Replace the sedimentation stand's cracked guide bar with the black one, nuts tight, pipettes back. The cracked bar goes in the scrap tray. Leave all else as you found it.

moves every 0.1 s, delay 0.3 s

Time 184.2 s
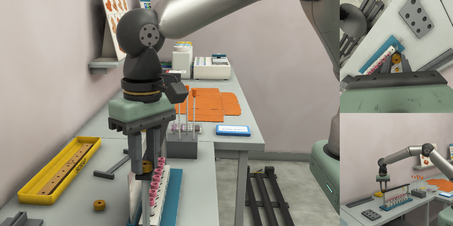C517 R487569391500600499417500444025e566486428

R499499499500521501500
R499499500500520500500
R499499500499516500500
hold
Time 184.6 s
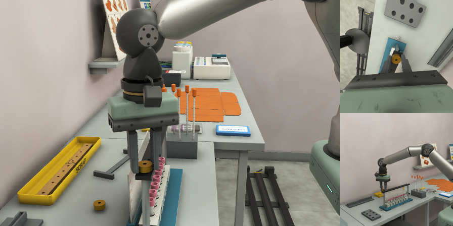C517 R487569391500600500403500474026e567486425

R499499500500503501500
hold
hold
R499499500500501500510
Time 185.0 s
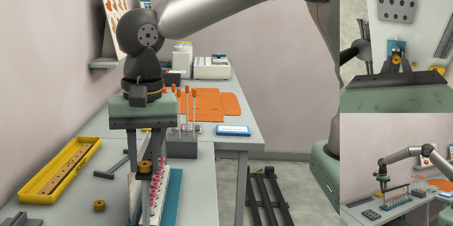C517 R487569391500600500400500491026e567486425

R499499500500501500509
hold
hold
hold
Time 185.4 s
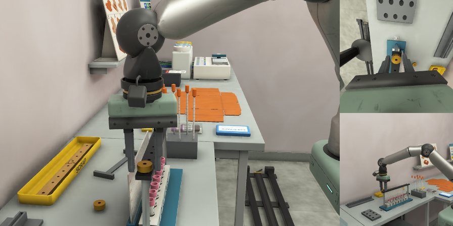C517 R487569391500600500400500492036e567486425

R500498500
R500494500
R500490500
R497487504
R491486511500501500500
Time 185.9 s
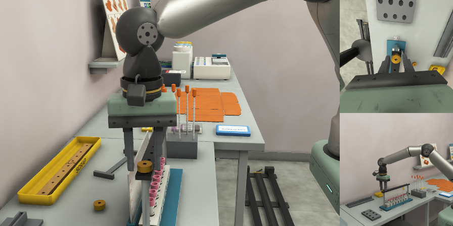C517 R487568391500600500400500492035e567486425

R481489521500503500500
R472495532500504500500
R466500539500505500500
R464502541500506500500
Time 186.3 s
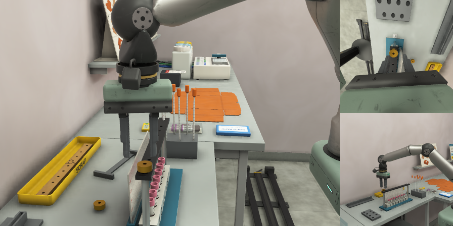C517 R482562396500600500400500494035e565486427

R467508537500505500500
R471517532500505500500
R478529525500504500503
R484540518500503501500
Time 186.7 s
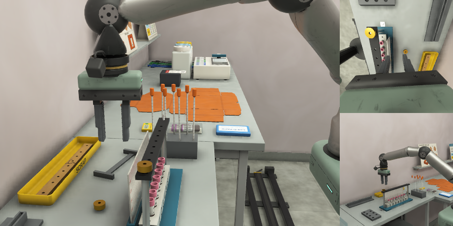C517 R467563413500600500400500502035e555493433

R488546513500503501500
R492549509
R495549505500501500500
R498545502500501500500
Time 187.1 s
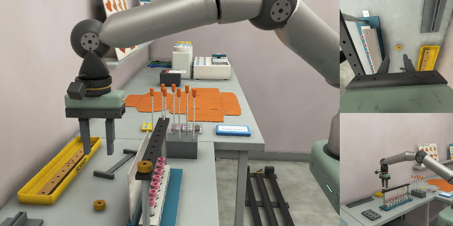C517 R460579421500600500400500508038e547502436

R499536501
R500525501
R500513500
R500505500
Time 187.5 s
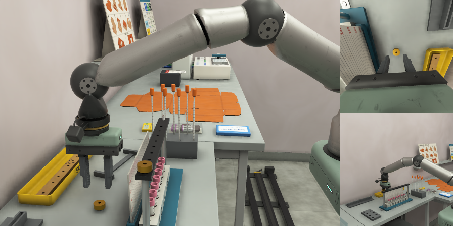C517 R458599423501600500400501509038e542510435

hold
hold
R500502500
R500505500
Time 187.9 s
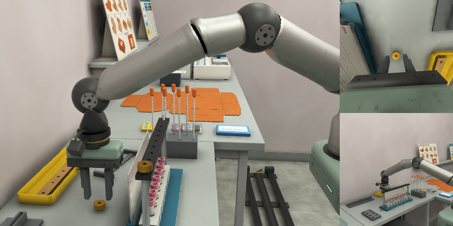C517 R458603423500600500400500509038e542511434

R501510500
R501512500
R500511500
R500507500
R500503500
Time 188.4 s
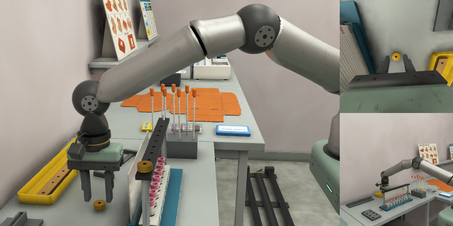C517 R458606423500600500400500509038e541513434

R500501500500500500462
hold
hold
hold
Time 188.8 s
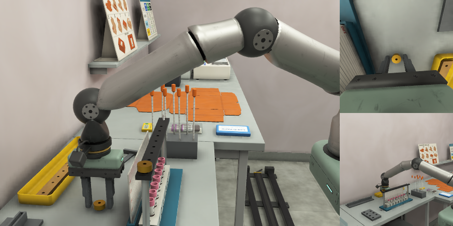C517 R458608423500600500400500509038e540514434

R500499500
R500495500
R501489500
R500478500
R500469500
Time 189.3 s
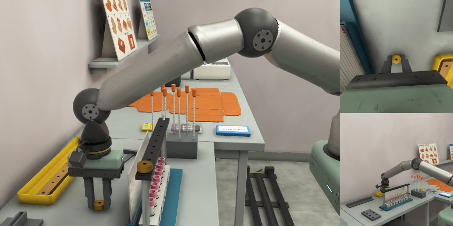C517 R458608423500600500400500509025e541513434

R500462500
R500458500500499500500
R501457501500493500500
R503459504500485500500
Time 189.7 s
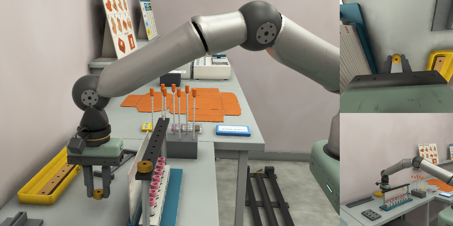C517 R458595423500600500400500509025e543508435

R506467508500472500500
R509474510500459500500
R511479512500452499500
R511480513500449500500
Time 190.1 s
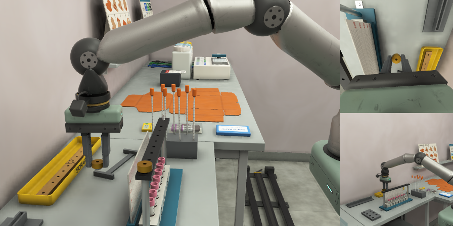C517 R459579424500600500400500492025e547500438

R511481513500448500500
R512480513500448500500
R512482513501448499500
R512484514501448500500
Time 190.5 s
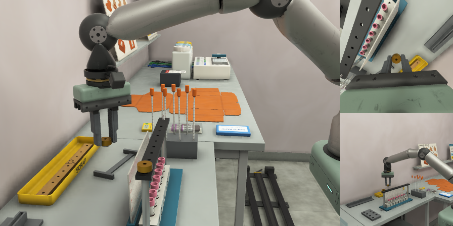C517 R464570429500600500432499427025e552491446

R513489516500448500500
R515494518500448499500
R516498519500448499500
R517500520500448500500
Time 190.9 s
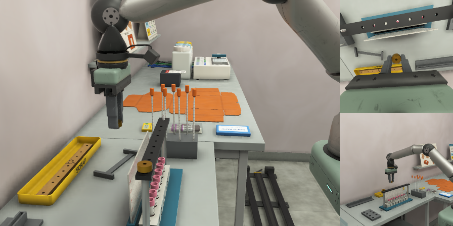C517 R469562435499600500504500400025e557484454

R517501520500448500500
R517501520500448500500
R517501520500448500500
R518500521500448500500
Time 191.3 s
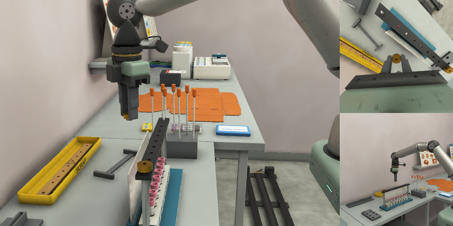C517 R477561444500600500574500433025e563479463

R517501520500448499500
R517501520500448499500
R517501520500448500500
R517501519500450500500
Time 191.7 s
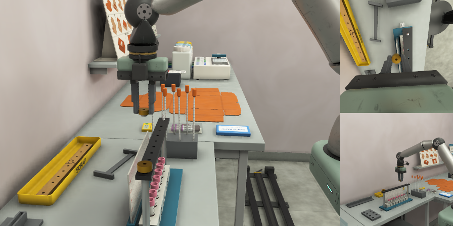C517 R484562453500600500600500506025e569475471

R514503515500459500500
R510505512500469500500
R505505507500483500500
R502504502500493500500
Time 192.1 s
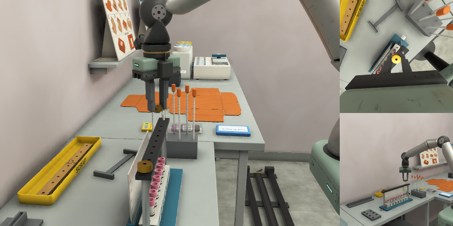C517 R492562462500600500568500573025e575472478

hold
R500501500
hold
hold
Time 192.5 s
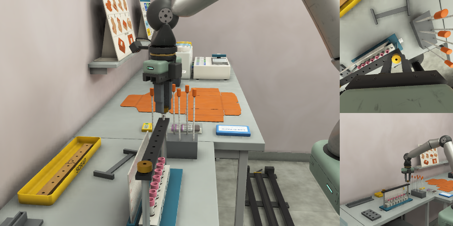C517 R494565464500600500550500587025e576472479

hold
R500501500
R500502500
R500503500
R500505500
R500506500
R500505500
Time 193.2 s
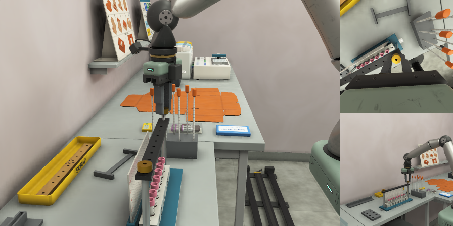C517 R494566464500600500550500587025e576472479

R500503500
R500502500
hold
hold
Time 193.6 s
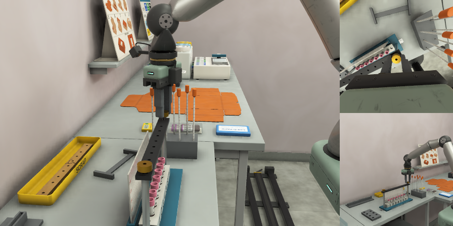C517 R494568464500600500550500587025e575472480

R500501500500522500500
R500501500500545500500
R500501500500553500500
R500501500500553500500
